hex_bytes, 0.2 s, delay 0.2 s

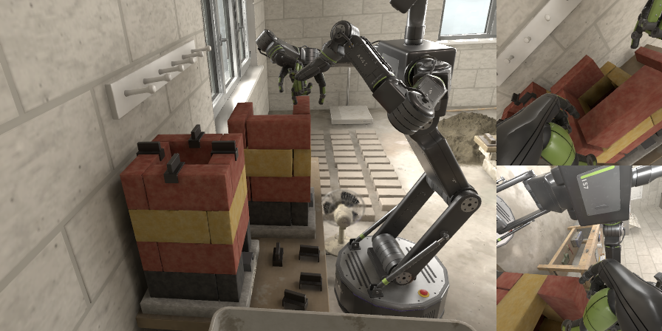R 139 360 1353, -11 78 -62, 98 -1 -19, 44, tips 15 7 125, 15 87 126, 6 43 74, -10 40 66, -21 39 59. L 166 345 1140, 0 100 -2, 98 0 -21, 44, tips 15 -7 124, 15 -87 125, 6 -43 74, -10 -40 66, -21 -39 59. Base. Camera 813, -3 44 90, 100 7 0

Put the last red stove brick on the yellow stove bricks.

96069A7E092382E97D8BD8008008008008008008008008008008008008008008007D48E47FD80D7F69A38B7800800800800800800800800800800800800800800800800800800
